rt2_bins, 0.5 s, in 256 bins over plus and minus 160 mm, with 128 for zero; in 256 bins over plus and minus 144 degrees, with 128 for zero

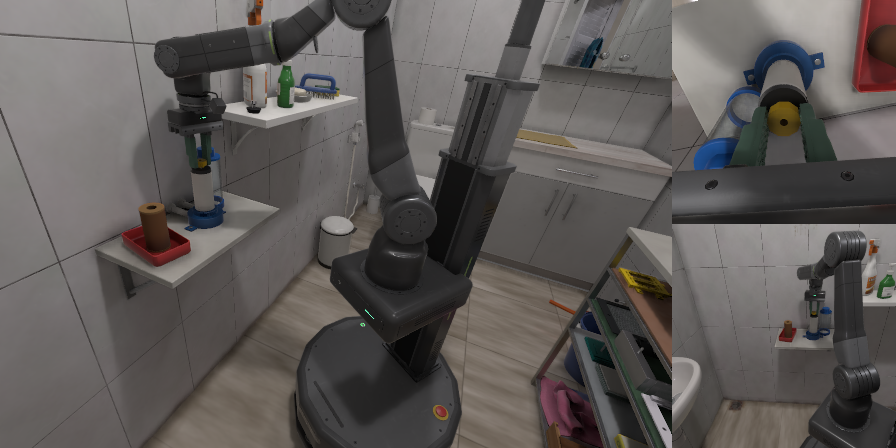R 435 -348 166, 0 0 -100, 91 42 0, 26. Base. Camera 593 442 443, -52 -70 -49, -83 55 11

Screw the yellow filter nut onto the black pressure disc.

0 128 128 128 128 128 75 220 128 128 128
